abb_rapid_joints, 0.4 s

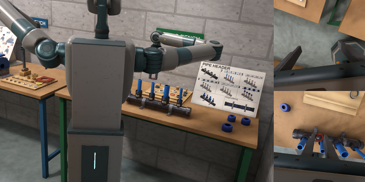R joints 96 64 -87 130 -84 94 -88, 458 -314 187, 1 0 -100, -43 -90 0, 29. L joints -41 131 21 101 118 -60 26, 569 448 179, 0 0 -100, 0 -100 0, 128. Torso joints 678. Base. Camera -1213 -61 717, 93 -9 -35, -6 -99 8
T_ROB_R: MoveAbsJ [95.6,63.5,-86.9,130.1,-83.8,94.4,-87.9], vmax, fine, tool0;
T_ROB_R: g_MoveTo 28.7;
T_ROB_L: MoveAbsJ [-40.7,131.3,20.9,101.5,118.2,-60.0,26.0], vmax, fine, tool0;
T_ROB_L: g_MoveTo 128.0;
Set_torso [677.8];
Set_base [0.0,0.0,0.0];

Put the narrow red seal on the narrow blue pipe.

T_ROB_R: MoveAbsJ [98.1,66.8,-86.5,139.5,-79.8,94.7,-81.6], vmax, fine, tool0;
T_ROB_R: g_MoveTo 0.0;
T_ROB_L: MoveAbsJ [-40.8,131.4,20.9,101.4,118.2,-60.0,26.0], vmax, fine, tool0;
